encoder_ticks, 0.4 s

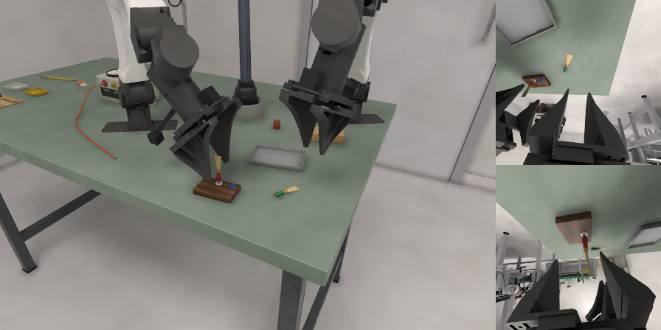R joints 25 4 121 17 67 -31, 396 -94 61, 35 59 -73, -89 46 -5, 72. L joints 29 23 79 57 80 -21, 422 84 111, 21 -31 -92, 78 62 -3, 32. Camera 900 -83 363, -85 9 -51, 10 100 1
2332,2099,3427,2238,2813,1693,72,2377,2310,2950,2702,2960,1814,32

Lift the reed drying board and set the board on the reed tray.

2334,2111,3439,2217,2813,1692,72,2377,2310,2950,2702,2960,1814,32
